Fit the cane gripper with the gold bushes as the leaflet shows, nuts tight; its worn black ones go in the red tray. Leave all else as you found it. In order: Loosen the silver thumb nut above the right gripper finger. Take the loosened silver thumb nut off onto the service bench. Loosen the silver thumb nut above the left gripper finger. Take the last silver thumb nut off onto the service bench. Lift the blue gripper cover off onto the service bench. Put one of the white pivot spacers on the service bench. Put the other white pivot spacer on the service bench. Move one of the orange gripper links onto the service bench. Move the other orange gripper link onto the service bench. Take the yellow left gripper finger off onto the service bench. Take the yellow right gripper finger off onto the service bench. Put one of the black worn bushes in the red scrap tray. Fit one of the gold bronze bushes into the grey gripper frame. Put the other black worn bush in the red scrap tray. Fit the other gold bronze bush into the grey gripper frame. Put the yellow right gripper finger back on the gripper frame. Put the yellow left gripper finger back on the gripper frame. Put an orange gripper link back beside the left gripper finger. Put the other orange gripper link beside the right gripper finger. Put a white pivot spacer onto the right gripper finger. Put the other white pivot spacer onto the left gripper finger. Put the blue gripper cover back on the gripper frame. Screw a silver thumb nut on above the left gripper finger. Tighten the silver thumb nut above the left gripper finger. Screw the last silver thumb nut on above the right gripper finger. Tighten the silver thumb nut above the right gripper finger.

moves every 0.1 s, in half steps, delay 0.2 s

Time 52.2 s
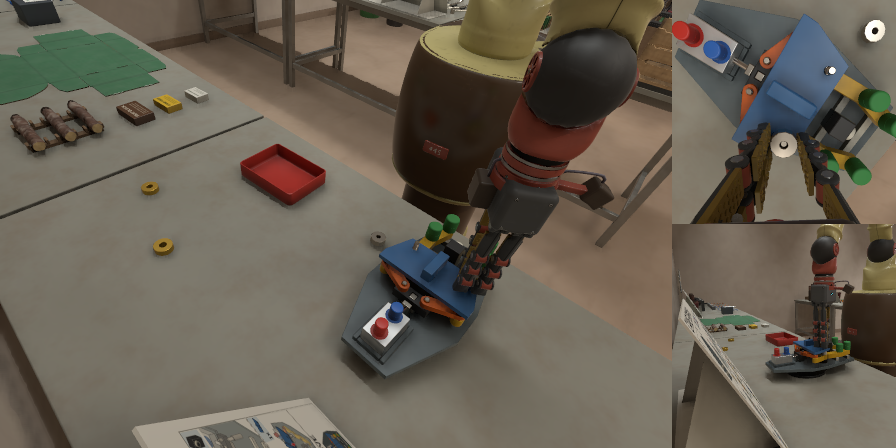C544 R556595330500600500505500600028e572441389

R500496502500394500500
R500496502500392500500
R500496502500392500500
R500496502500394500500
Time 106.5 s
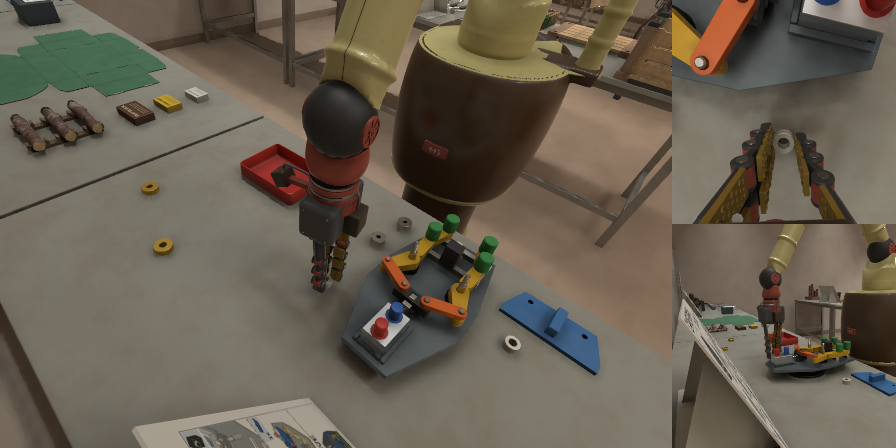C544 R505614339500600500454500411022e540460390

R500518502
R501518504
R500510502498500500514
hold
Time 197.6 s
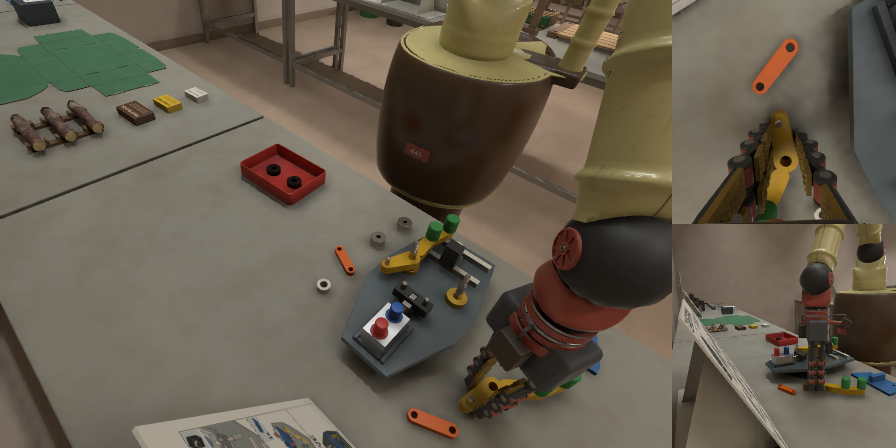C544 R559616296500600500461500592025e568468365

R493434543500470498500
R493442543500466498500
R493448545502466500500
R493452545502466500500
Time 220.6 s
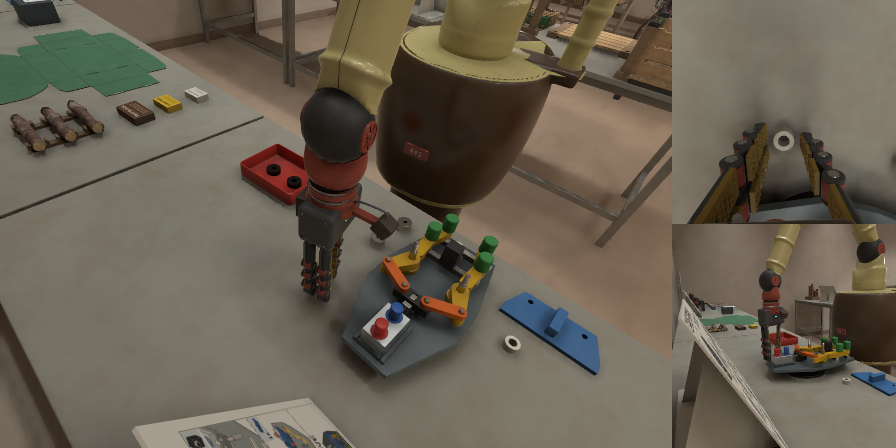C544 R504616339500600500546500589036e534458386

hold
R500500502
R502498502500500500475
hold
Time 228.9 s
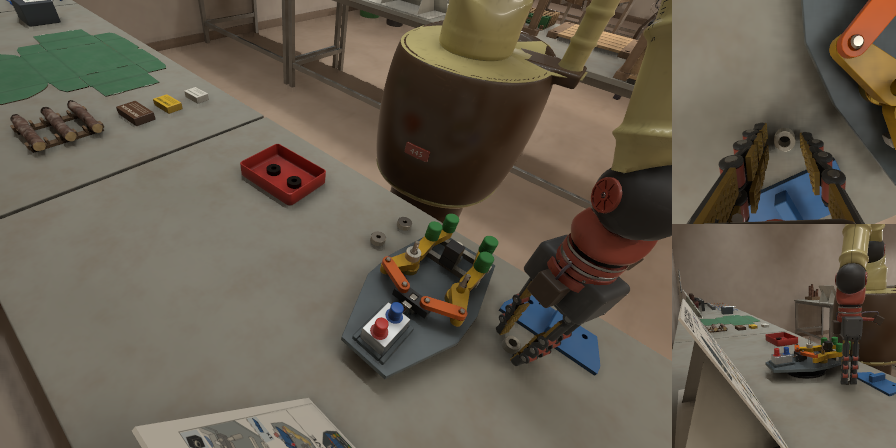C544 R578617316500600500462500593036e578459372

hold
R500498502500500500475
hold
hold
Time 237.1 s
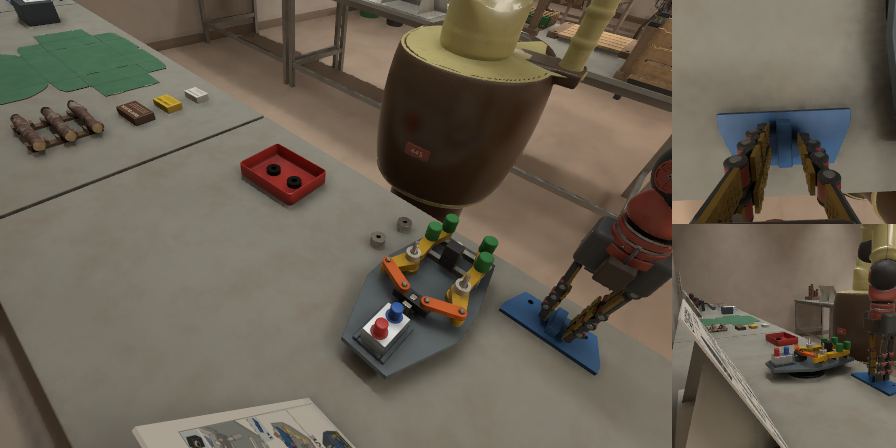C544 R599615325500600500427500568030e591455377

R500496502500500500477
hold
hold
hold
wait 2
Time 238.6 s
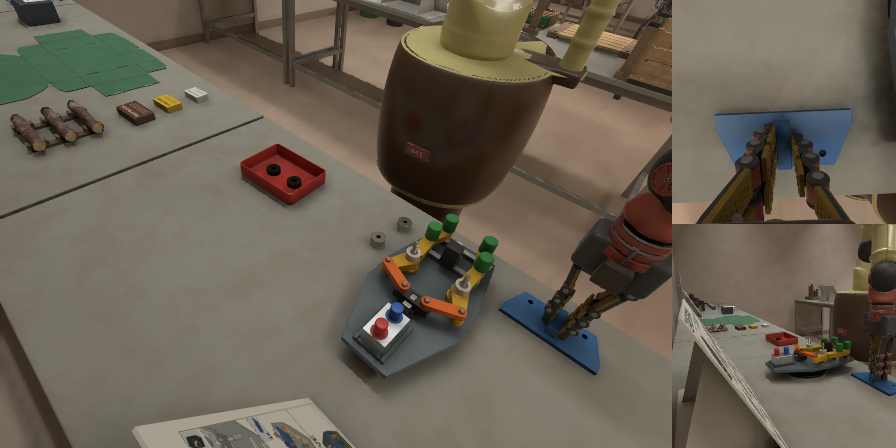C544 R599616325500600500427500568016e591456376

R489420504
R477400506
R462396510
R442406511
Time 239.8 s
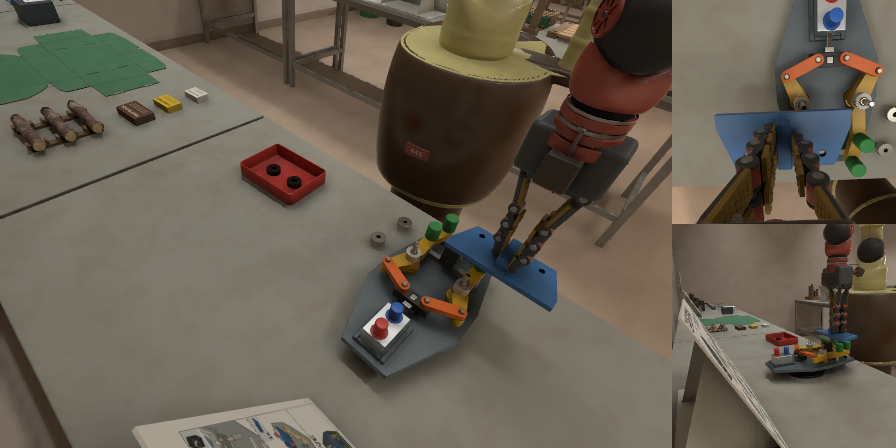C544 R563583331501600500427501568016e571432396

R445522513
R474512508500498502500
hold
hold
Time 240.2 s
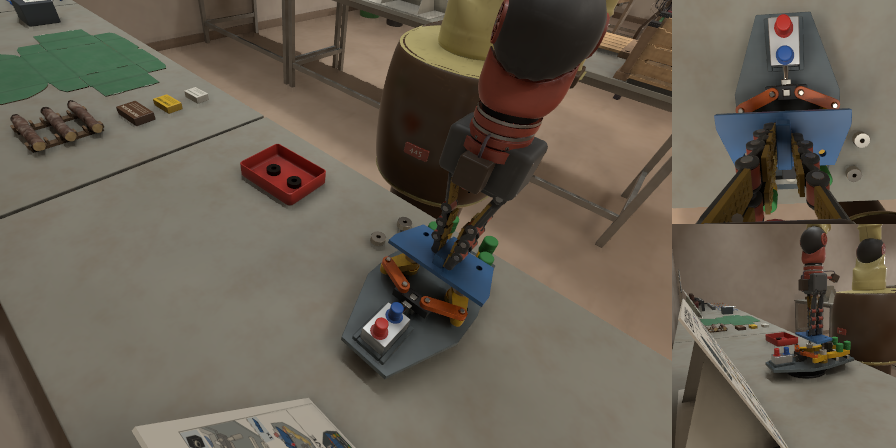C544 R546587334501600500427500568016e562435395

R500498502
R498502502
R498508502
R500514502
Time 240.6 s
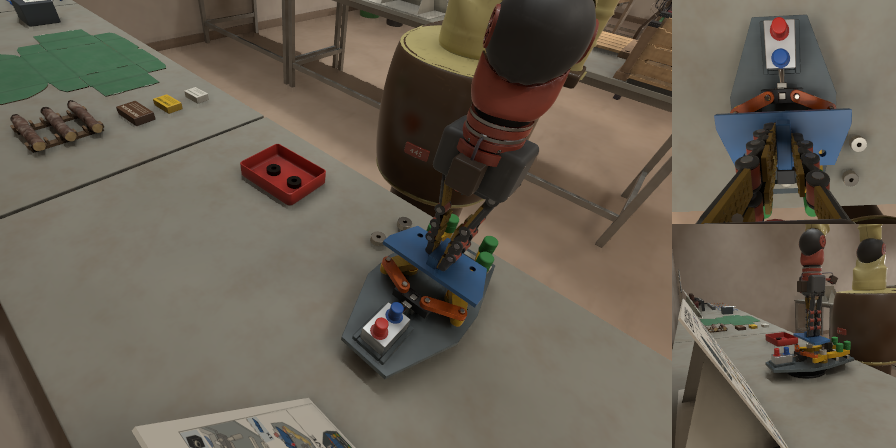C544 R545588334500600500426500568016e562435395

R500520502
R500524502
R500518502
R499508504
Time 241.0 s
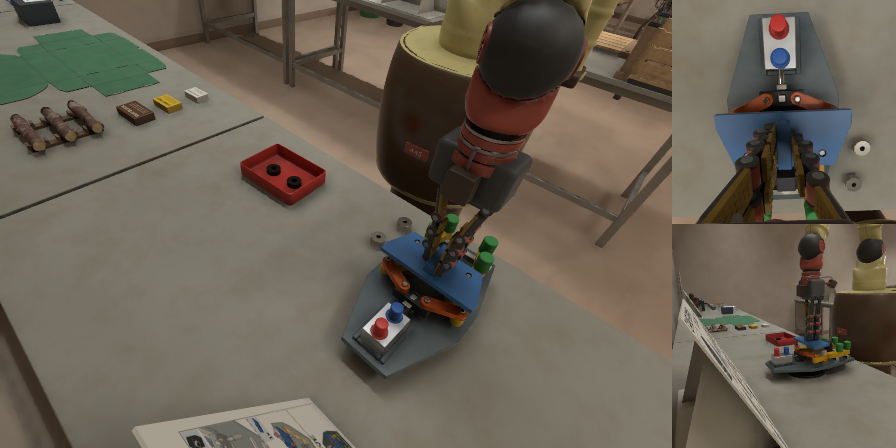C544 R545592333500600500426500568016e561438393

hold
R499498504
hold
hold
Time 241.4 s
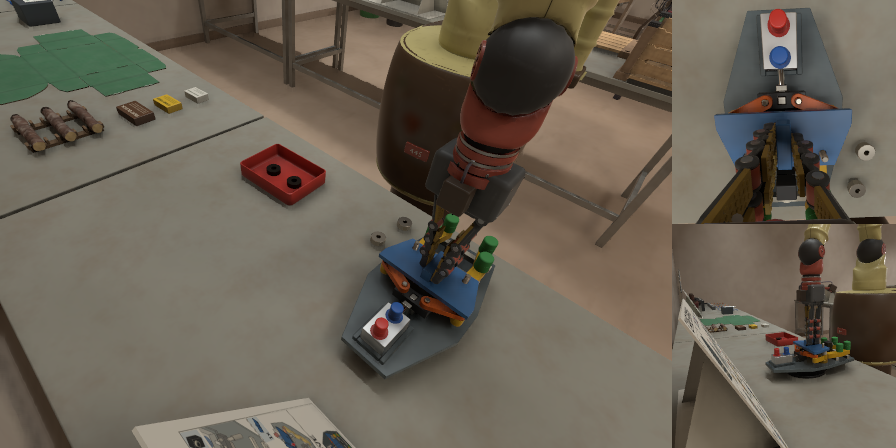C544 R544595333500600500426500568016e560440391

hold
R502500502
R504500503
R506500503
R502500502
R500500502
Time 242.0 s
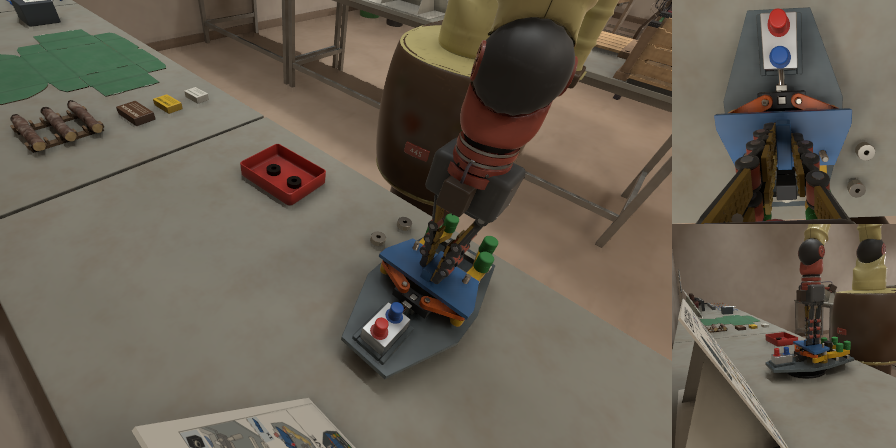C544 R545595333500600500426500568016e560440391

hold
hold
R500498502
R500498502498500500515
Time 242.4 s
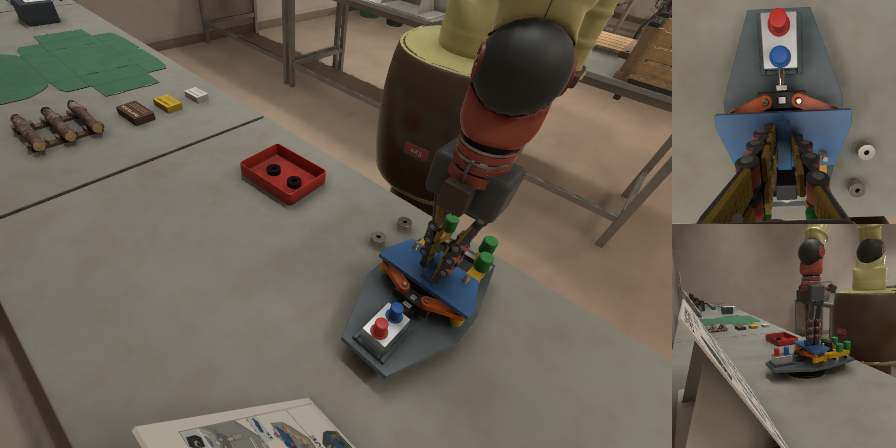C544 R545595333500600500426500568016e560440391

hold
hold
hold
hold
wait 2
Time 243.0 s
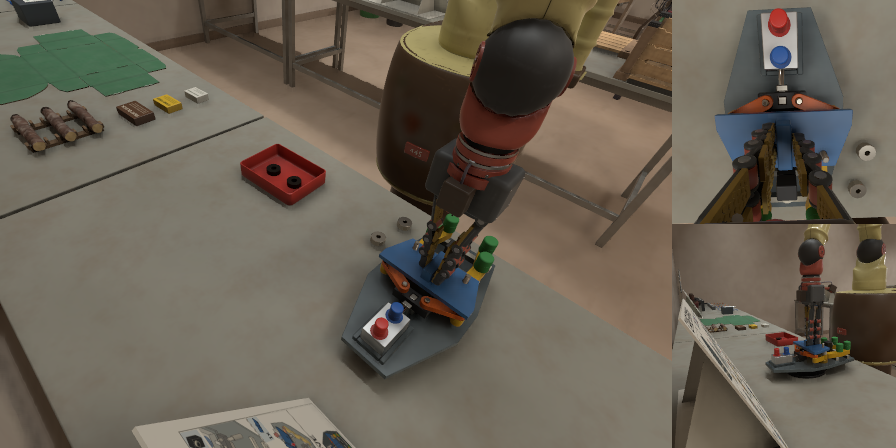C544 R545595333500600500426500568022e560440391

R499496504500500500500
hold
hold
R500476502
R501458504500500500511
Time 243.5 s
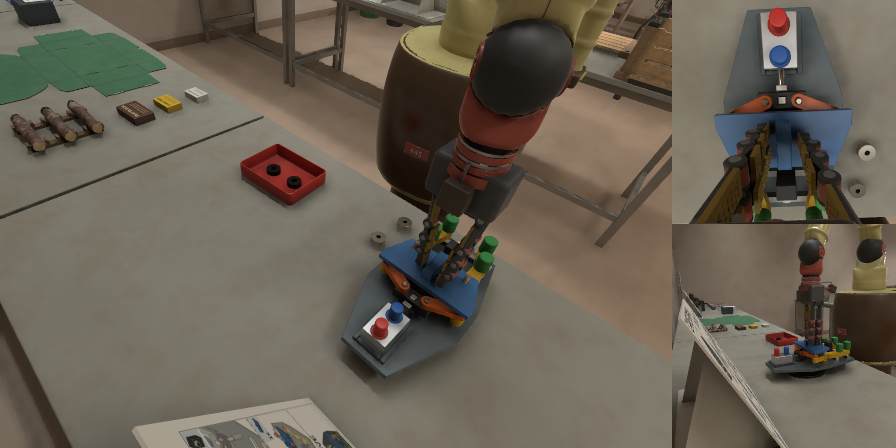C544 R545595333500600500426500568031e560440391

R500460510500496500500
R500476522500490500500
R498484534500480500500
R498486548500472500500
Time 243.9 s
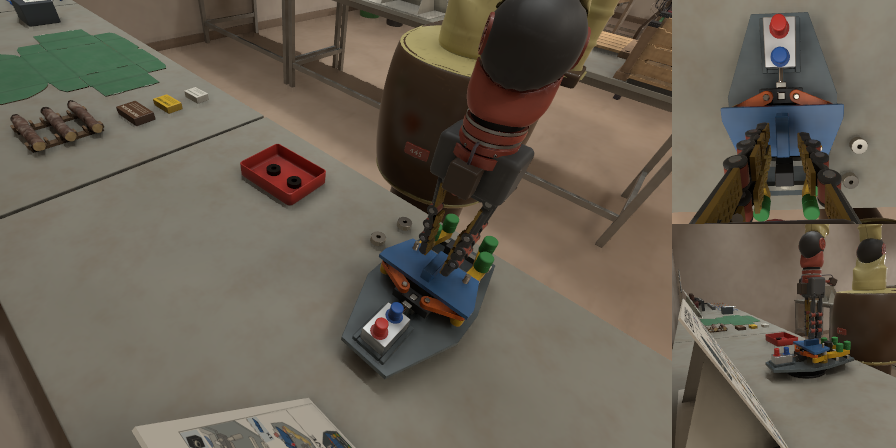C544 R545589335500600500425500566031e561436394

R501488559500468500500
R500492563500466500500
R500496563500464500500
R500500563500464500500
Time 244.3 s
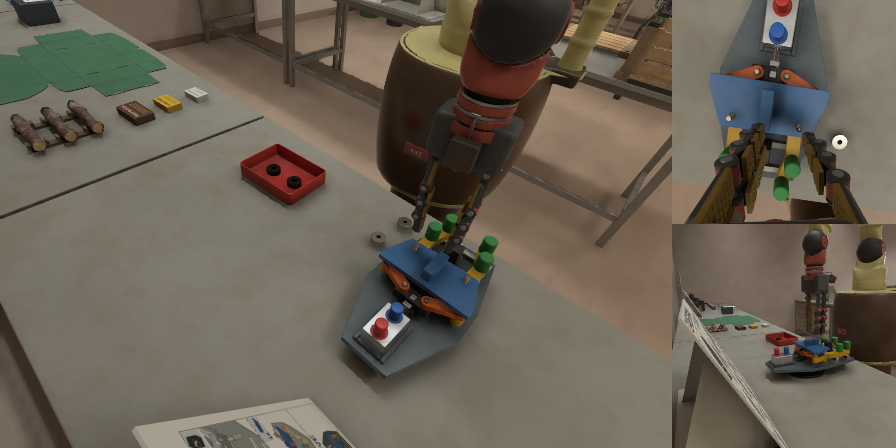C544 R545587345500600500413501549042e562432401

R500504563502466500500
R500508563502466500500
R500514563500464500500
R500520563500464500500
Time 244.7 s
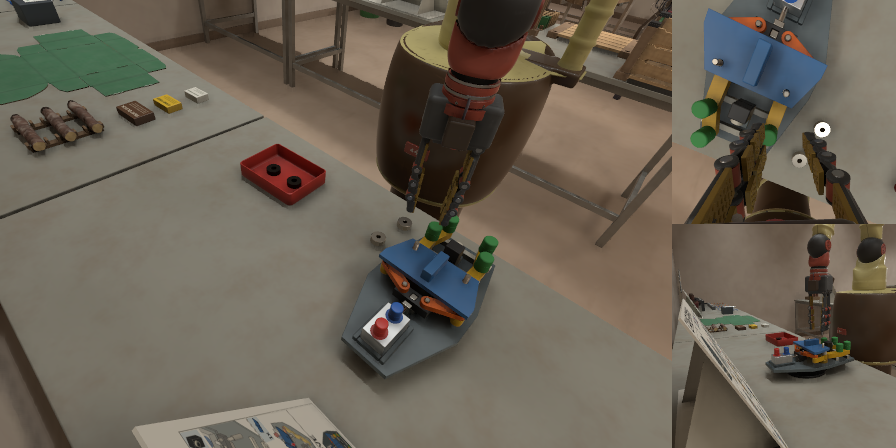C544 R544588358500600500403501524042e561429407

R500532563500466502500
R500544561500468502500
R501562555502470500500
R501574545502476500500
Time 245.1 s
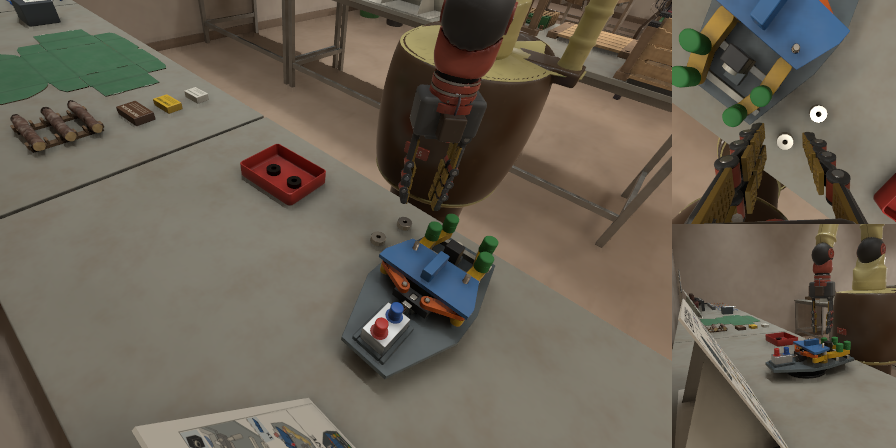C544 R544594371500600499400500497042e560429411

R500568526500486500500
R500548514500494500500
R499522506
hold
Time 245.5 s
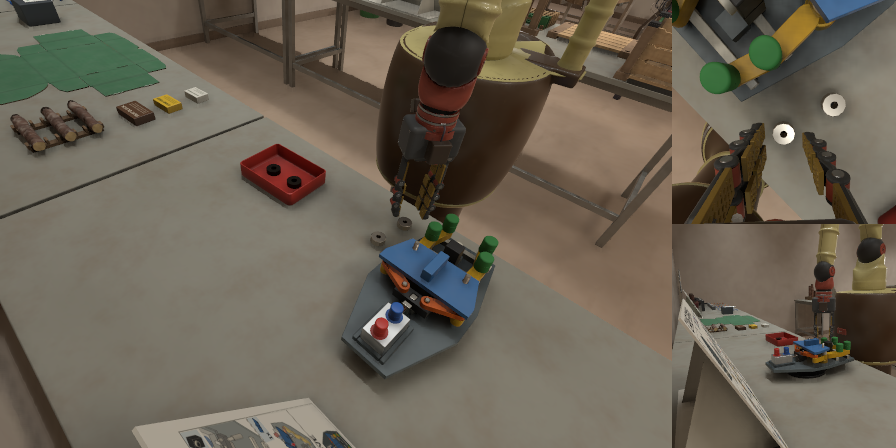C544 R544609379501600500402501482042e555438404

R501496504498500502500
hold
R500498502
hold
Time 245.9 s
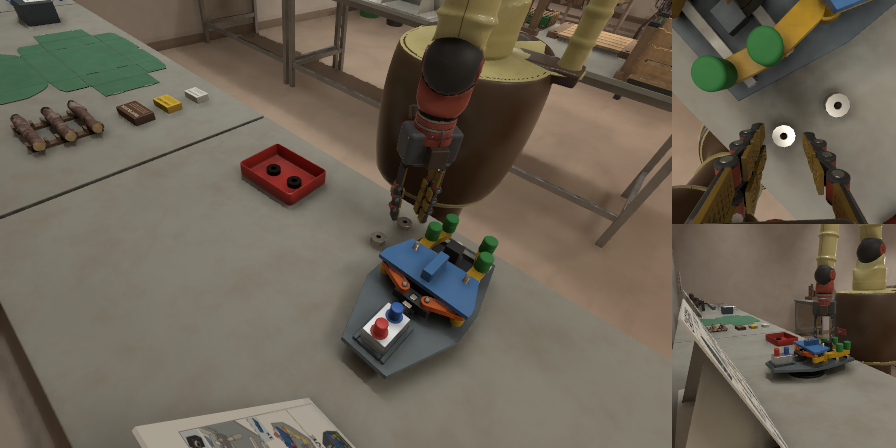C544 R544611379500600500402500482042e554441402

hold
hold
R498498502
hold
hold
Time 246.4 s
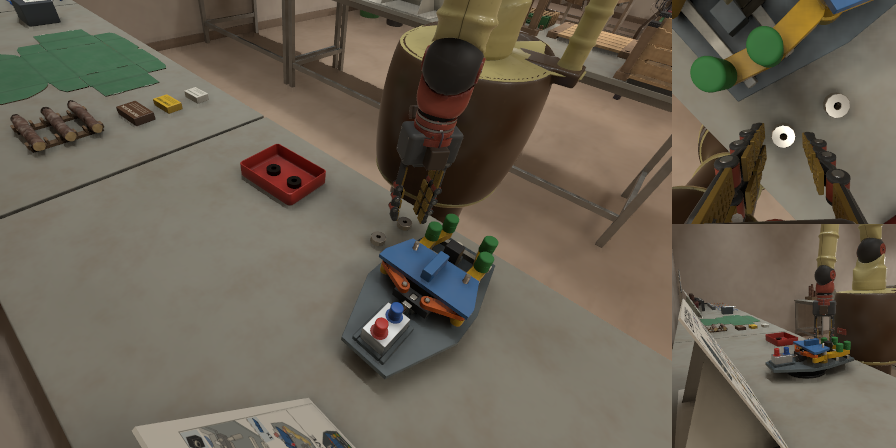C544 R544611379500600500402500482042e554441402

hold
R501512504
R501526504
R501526504
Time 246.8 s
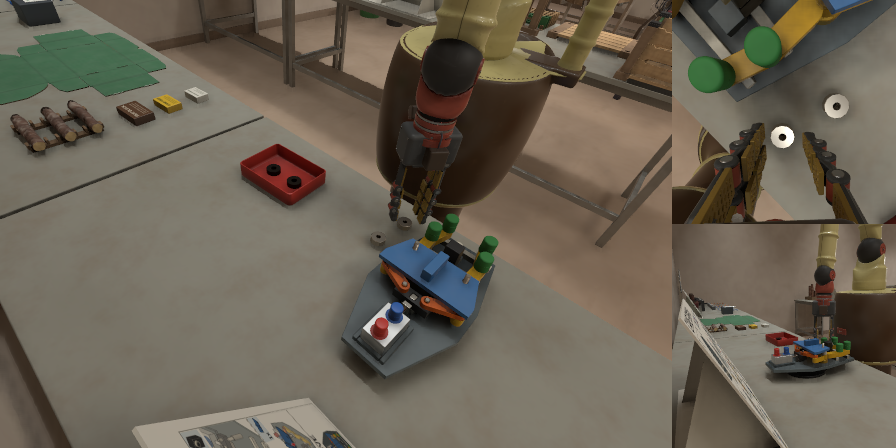C544 R544611379500600500402500482042e554441402

R500516502
R502508502
R501506504
hold
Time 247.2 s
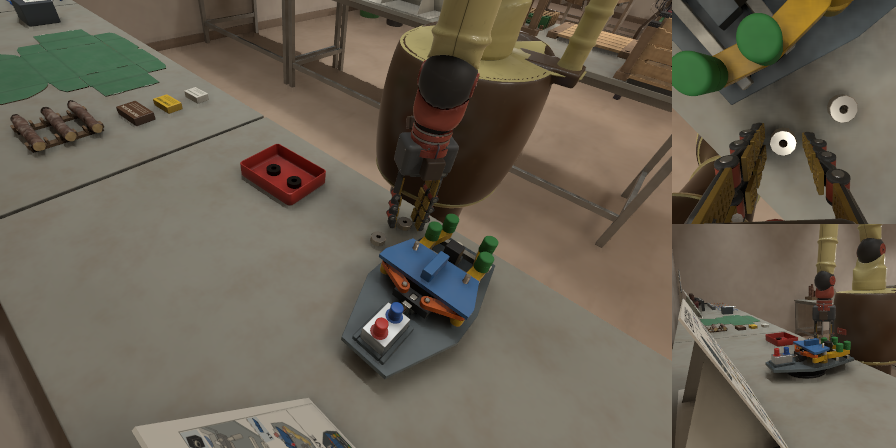C544 R544617379500600500402500482042e552446398

hold
hold
R500496502500500500476
hold
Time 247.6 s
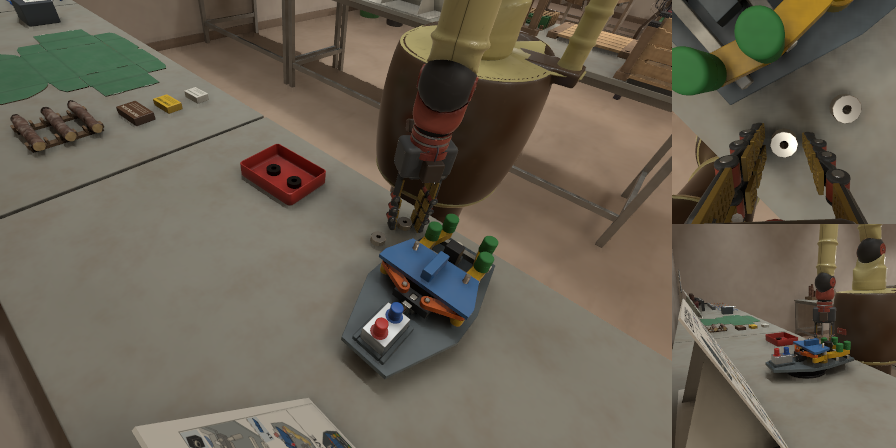C544 R544618379500600500402500482042e552447398

R500498502
hold
hold
hold
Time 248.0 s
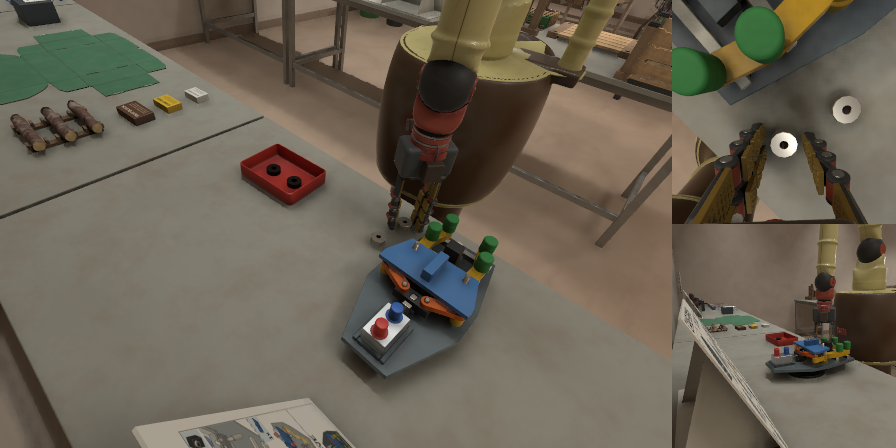C544 R544618379500600500402500482040e552447398

hold
hold
hold
hold
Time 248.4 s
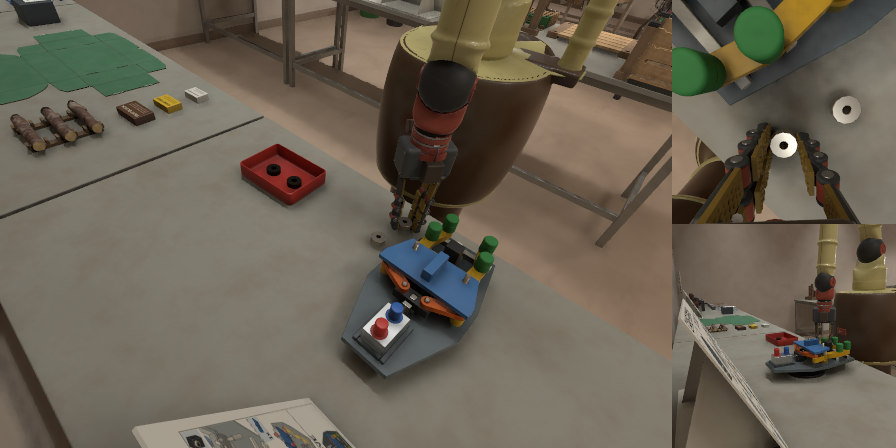C544 R544618379500600500402500482029e552447397

hold
hold
R500492502
R500482502
R500454498500498500500
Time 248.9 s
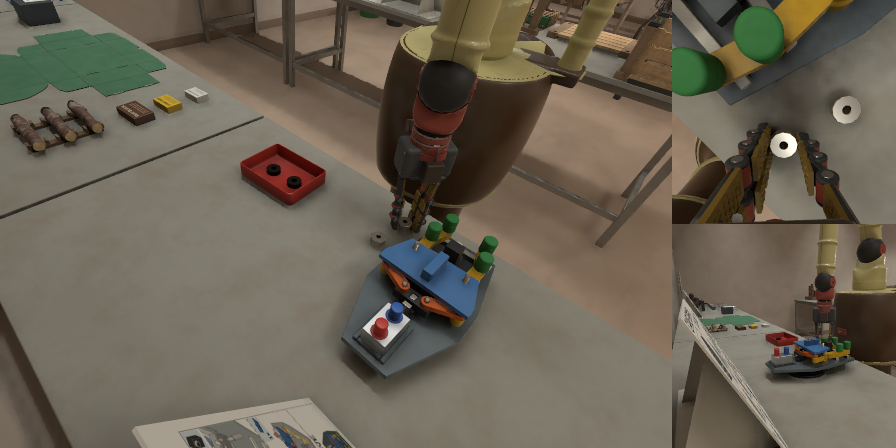C544 R544618379500600500402500482028e552447398

R503426492500494500500
R506406479500486500500
R508404463500478498500
R510418449500470498500
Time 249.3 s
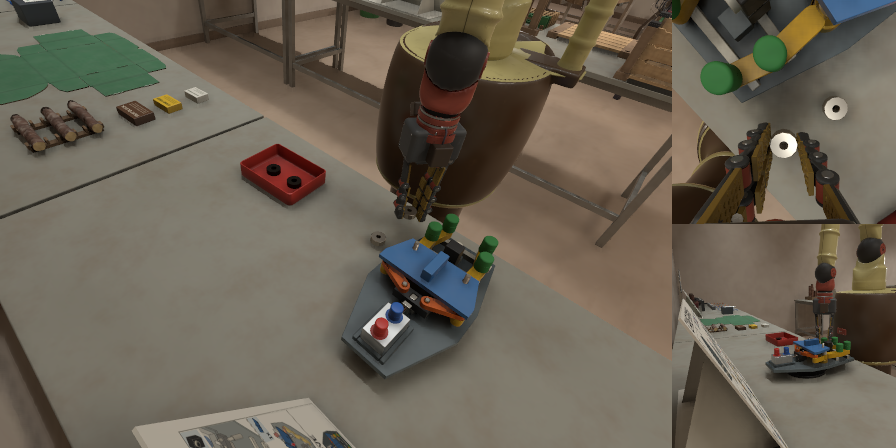C544 R545609378500600500402500480028e555439403

R512436439500464500500
R515452436500462500500
R516464438500462498500
R514476439500462498500
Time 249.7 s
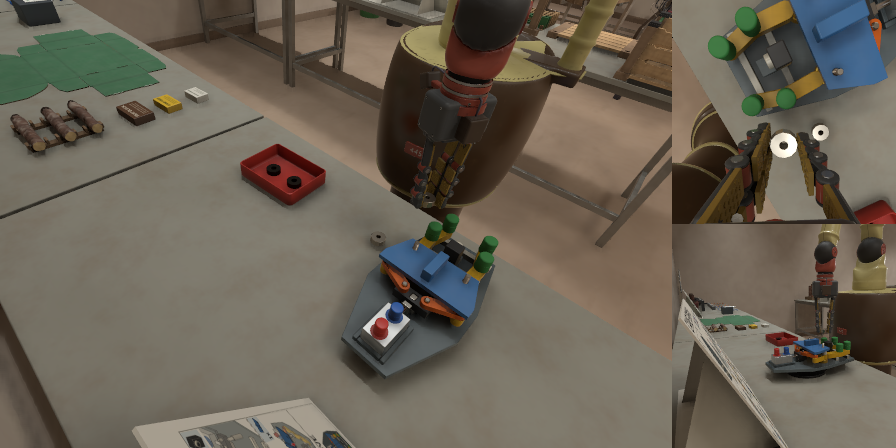C544 R547591366499600500410499457028e562429410

R514482439498462500500
R514488441498464500500
R514490441498464500500
R514496441498464500500
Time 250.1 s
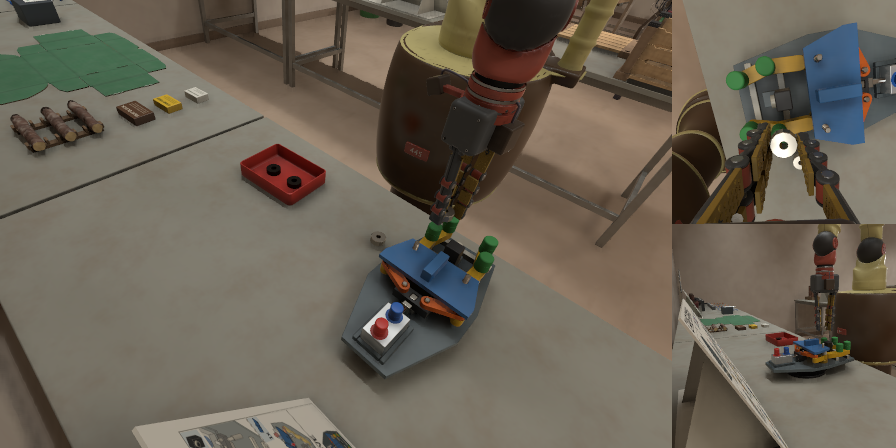C544 R551587353500600500426500433028e565428406

R514502439498462500500
R514506439498462500500
R513508443498466500500
R511512457498472500500
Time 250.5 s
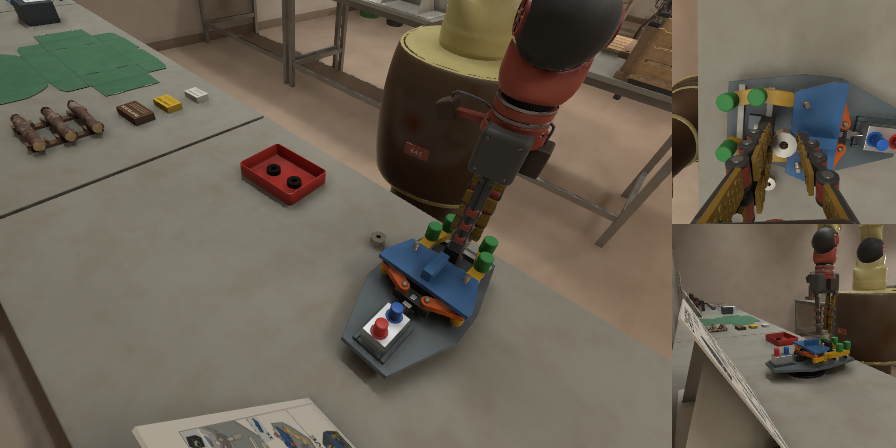C544 R554587339500600500448500415028e566432399

R509514471498480500500
R504508487498490500500
hold
hold
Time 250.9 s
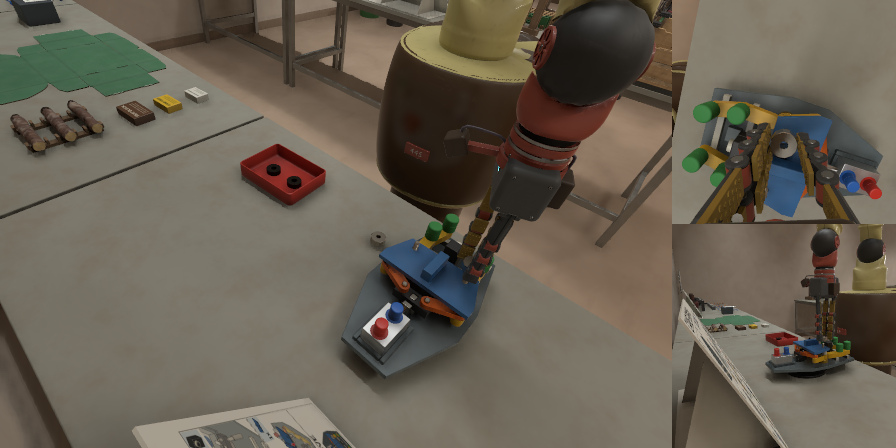C544 R556591330500600500464500407028e567437392

hold
R500496502
hold
R500498502
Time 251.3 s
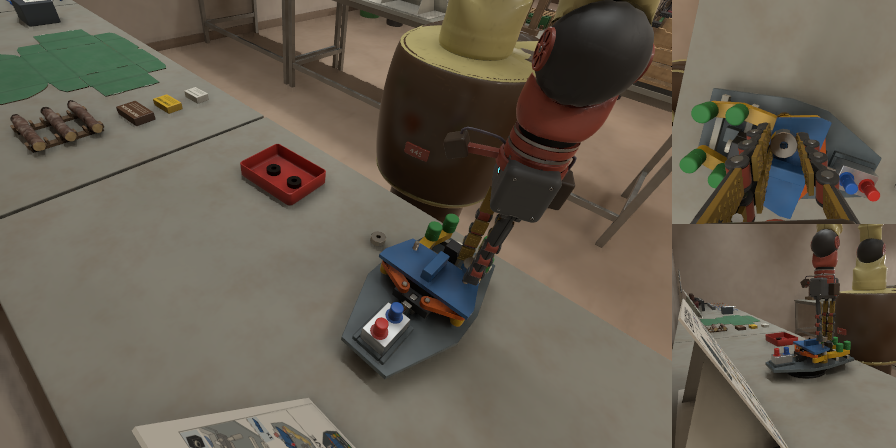C544 R556590330500600500465500406028e567437392

R499500504
R499504504
R500510502
R500510502
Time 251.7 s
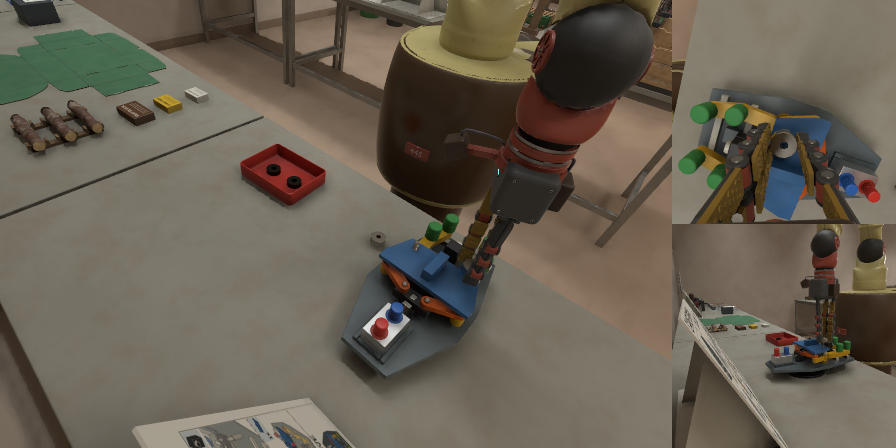C544 R556591330500600500465500406028e567437391

R500506502
R499502504
R499504504
R499504504
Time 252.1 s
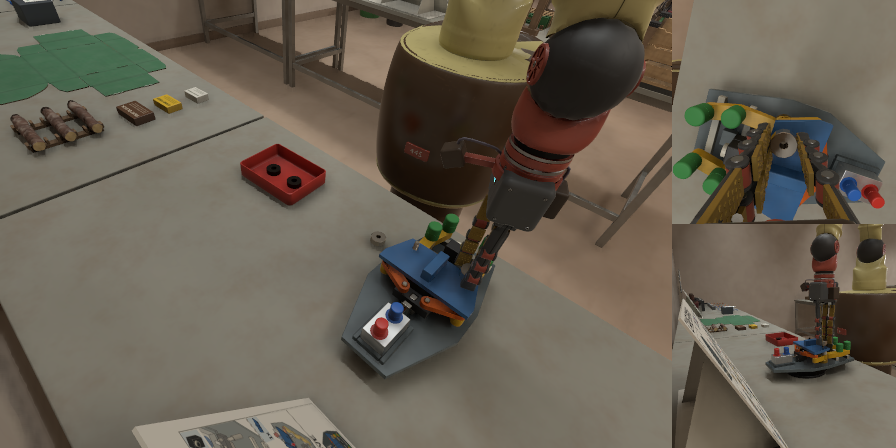C544 R556594329500600500465500406028e567439390

hold
hold
R499500504500544500500
R499500504500588500500
R499500504500604500500
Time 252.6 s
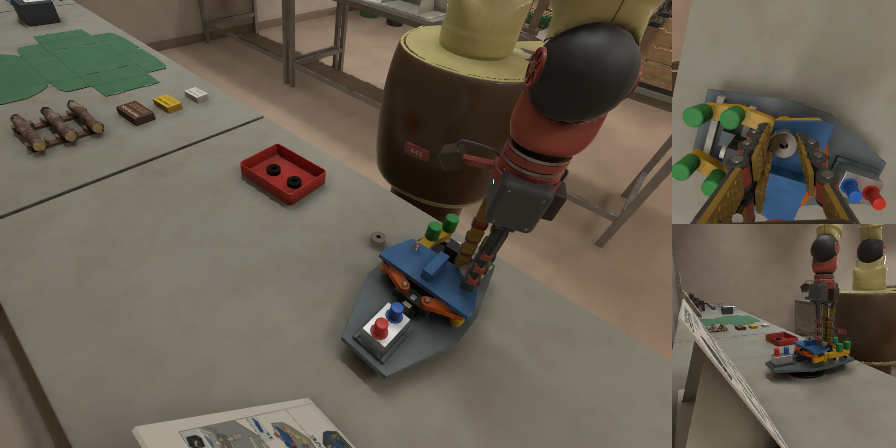C544 R556594329500600500465500407028e567440389

R500500502500604500500
R500500502500606498500
R500500502500606498500
R500500502500606500500
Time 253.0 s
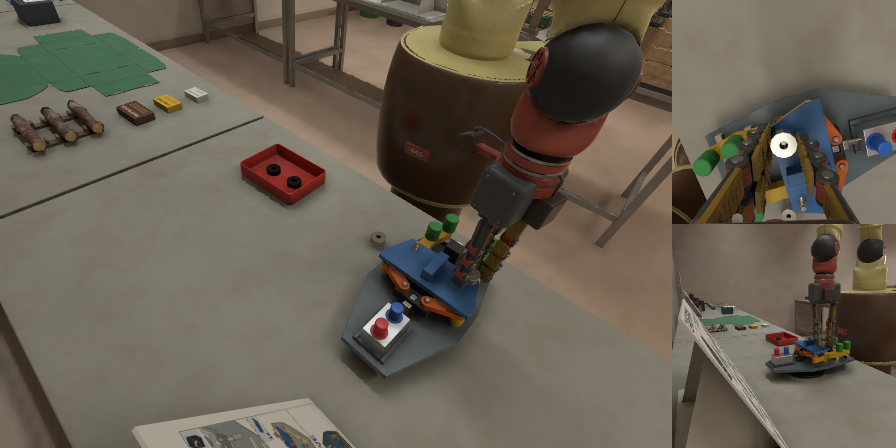C544 R556594329500600500412500452028e567440389

R500498502500606500500
R500498502500606498500
R500498502500606500500
R500498502500606500500
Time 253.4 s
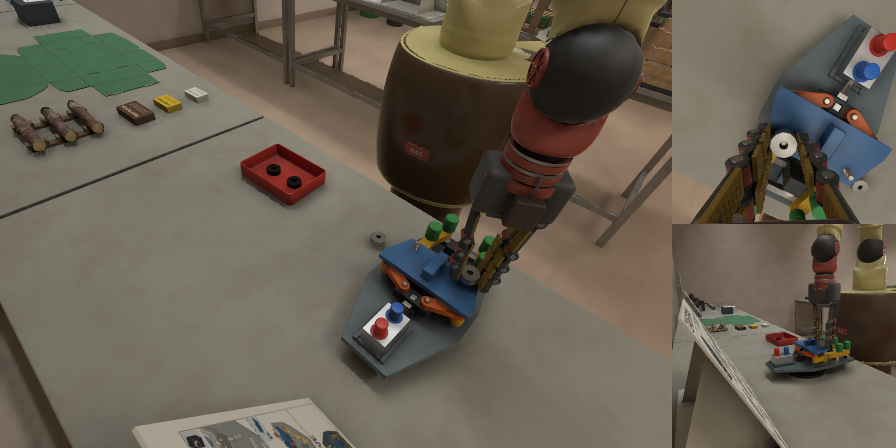C544 R556594330500600500404500528028e567440389

R500498502498604500500
R500498502498604500500
R500498502500604500500
R500496502500606500500
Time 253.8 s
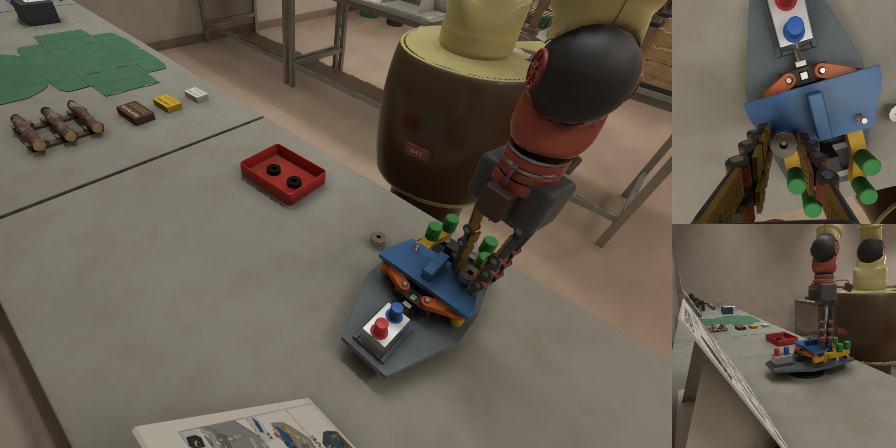C544 R556594330500600500452500588028e567440389

R500496502498606500500
R500496502500604500500
R500496502500604500500
R500496502500604500500
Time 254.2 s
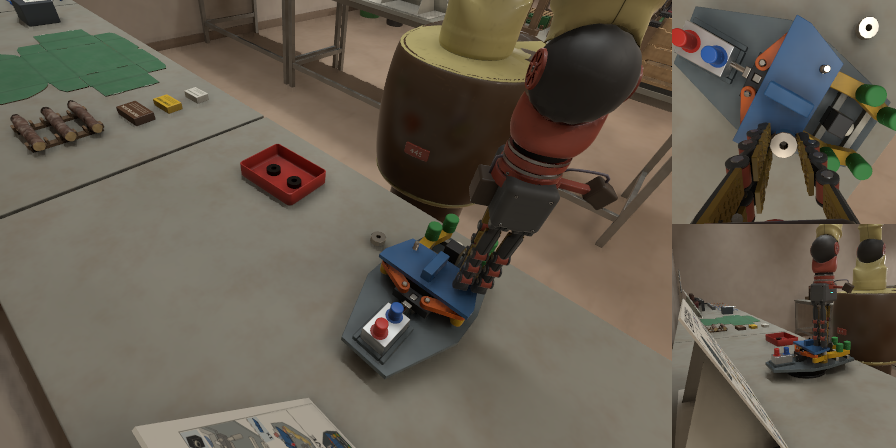C544 R556594330500600500529500596028e567440389

R500496502500604500500
R500496502500604500500
R500496502500598500515
R500496502500562500508
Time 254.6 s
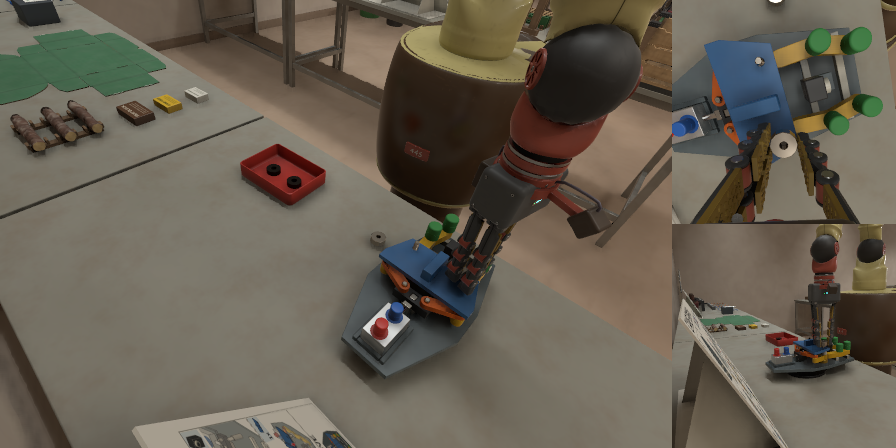C544 R556594330500600500588500547028e567440389

R500496502500522500500
hold
hold
R499496504
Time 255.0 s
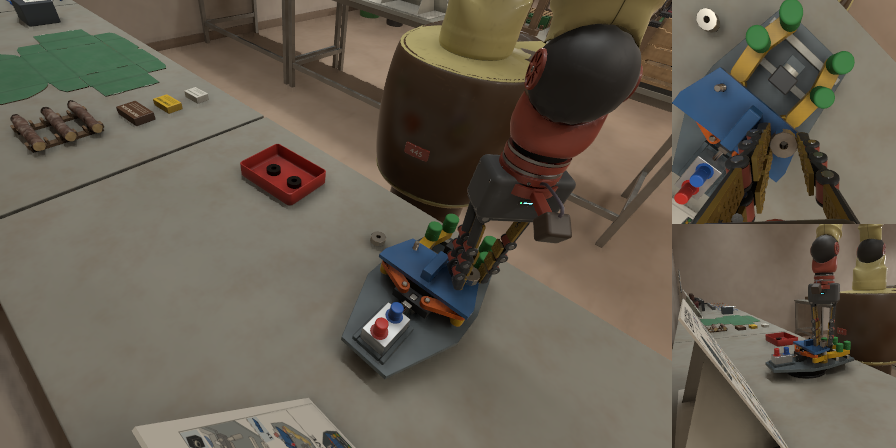C544 R556594329500600500600500502029e567440389

R499496504500492500500
R500496502500454500500
R502496502500412500500
R502496502500392500500
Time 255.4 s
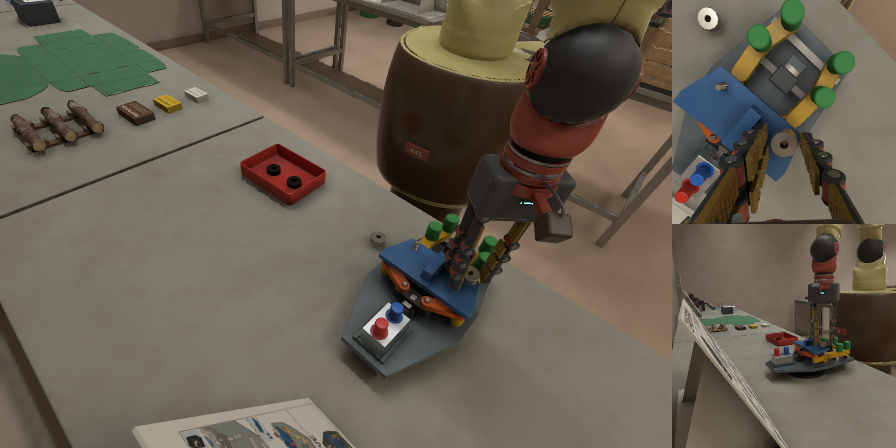C544 R556594329500600500600500504036e567440389

R502498502498388500500
R500498502498388500500
R499496504500390500500
R500496502500390500500
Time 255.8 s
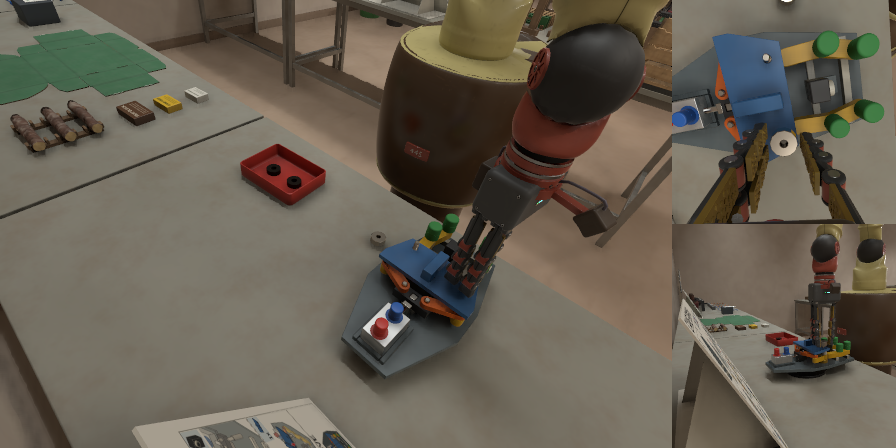C544 R557594329500600500571500570036e567440389

R500496502500388500500
R499496504500388500500
R499496504500388500500
R500498502500390500500
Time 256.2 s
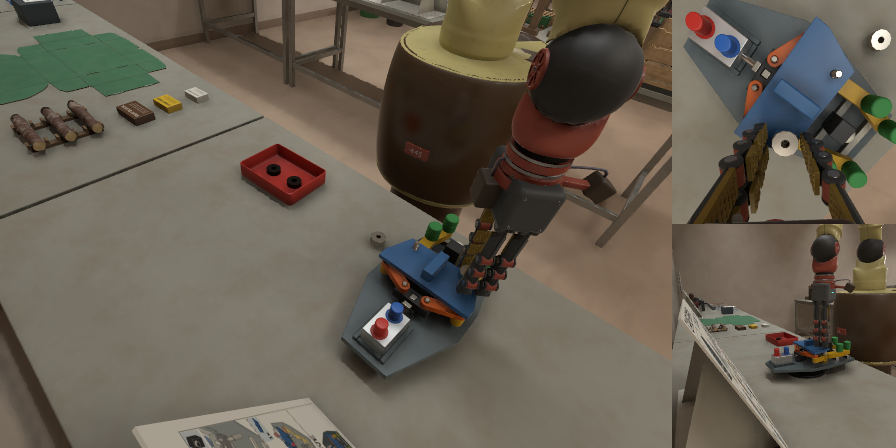C544 R556594329500600500495500600036e567440389

R500498502500390500500
R500496502498388500500
R500496502498388500500
R499496504500390500500
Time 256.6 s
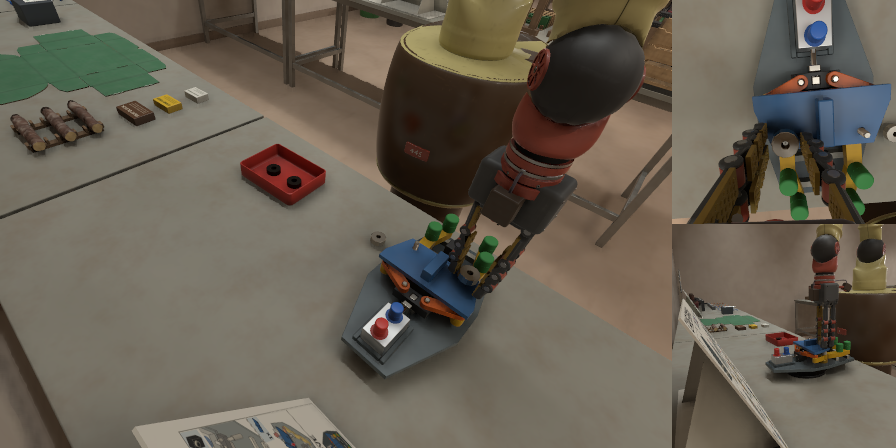C544 R556594329500600500423500564036e567440389

R499496504500390500500
R500496502500388500500
R500496502500388502500
R500498502498388500500
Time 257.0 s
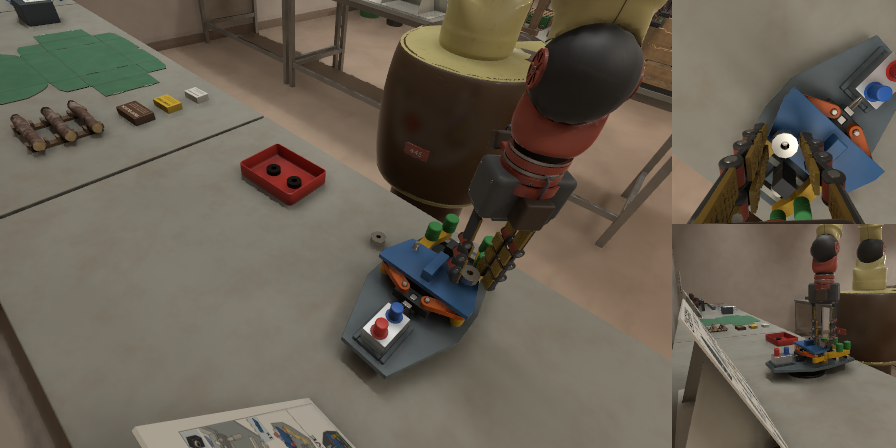C544 R556594329500600500401500485036e567440389

R499498504498390500500
R499496504500390500500
R502496502500388500500
R500496502500388500500
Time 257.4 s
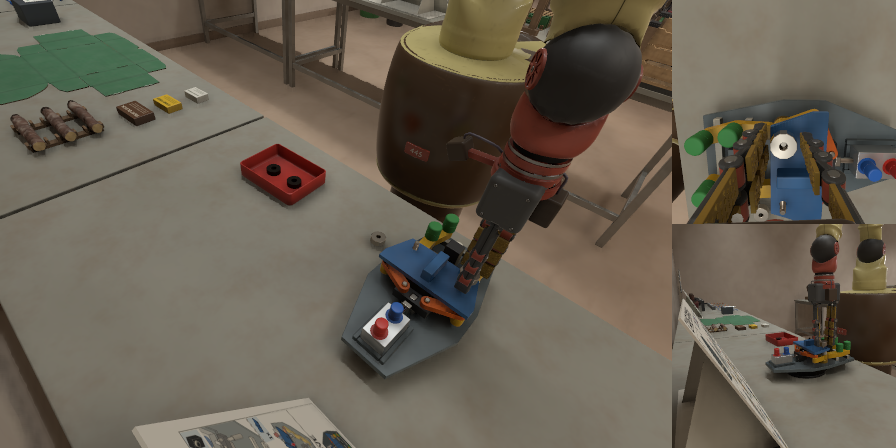C544 R556594329500600500445500417036e567440389

R500496502498388500500
R500496502498388500500
R499496504498390502500
R499496504500390502500
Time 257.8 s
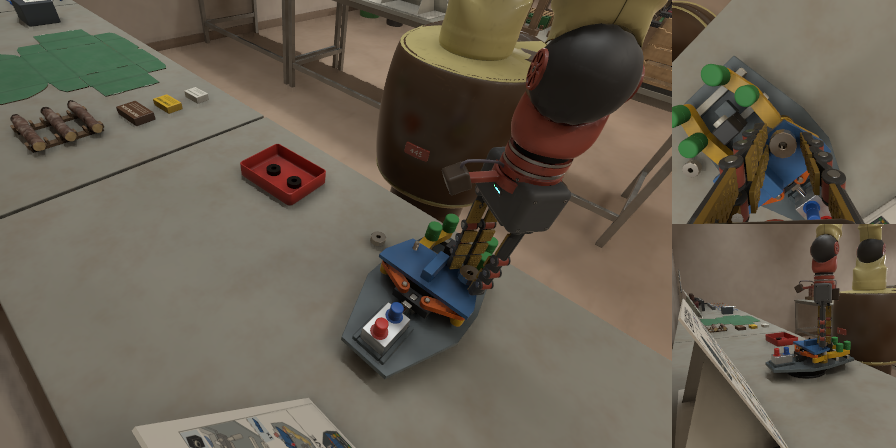C544 R556594329501600500525500403036e567440389

R499496504500396500500
R499498504500434500500
hold
hold
